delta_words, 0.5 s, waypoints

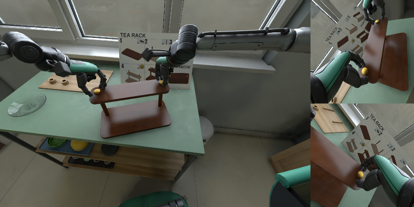R 36 320 415, -1 100 0, -32 -1 95, 36, tips 15 21 124, 24 72 126, 6 72 125, -10 40 66, -22 40 59. L -223 322 355, 0 100 1, -58 1 -81, 37, tips 15 -20 124, 24 -72 125, 6 -73 125, -10 -39 64, -21 -39 59. Base. Head -11 41. Camera 495, 2 75 67, 100 -2 0

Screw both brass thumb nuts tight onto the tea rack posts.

R right 1 down 11 away 2t500500500i499500500m500500500r500500499l500500500 L right 1 down 10 near 4 close 1t500499500i500500500m500500500r500499502l500500500 B500500500
